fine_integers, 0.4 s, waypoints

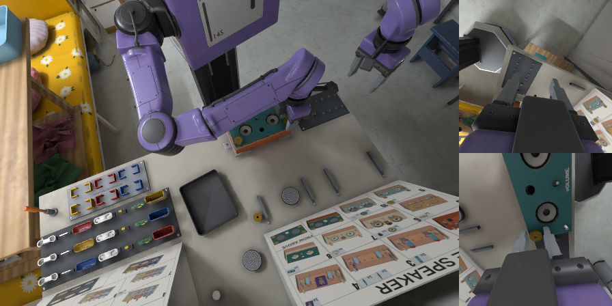R 424 -19 80, -1 0 -100, -96 27 1, 33. L 466 198 141, 0 0 -100, 100 5 0, 63. Base. Camera 643 -291 685, -36 11 -93, 54 83 -11
42438,-1881,8036,18950,-25017,-85,3316,46567,19779,14140,-21699,-22709,28,6296,0,0,0

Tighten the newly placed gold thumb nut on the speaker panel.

42390,-1956,7951,9339,-29988,-98,0,46561,19785,14132,-21695,-22711,30,6296,0,4,2
